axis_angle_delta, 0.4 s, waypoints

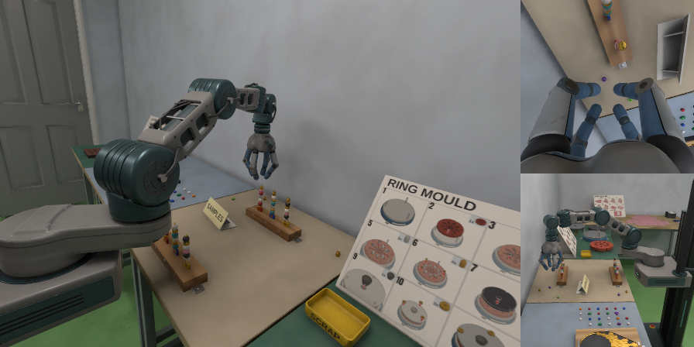R 695 125 142, 2 1 -100, -41 91 0, 37, tips 0 -28 157, 28 0 158, 0 28 158, -28 0 158. Base. Camera 79 -560 442, 64 71 -31, 76 -65 7

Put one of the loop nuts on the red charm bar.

position: 6.7 3.4 -7.4; rotation: -0.02 -0.08 1.00 15.2; gripper: 3.7; thumb: 0.0 0.0 0.0; index: 0.0 0.0 0.0; middle: 0.0 0.0 0.0; ring: 0.0 0.0 0.0
base: 0.0 0.0 0.0
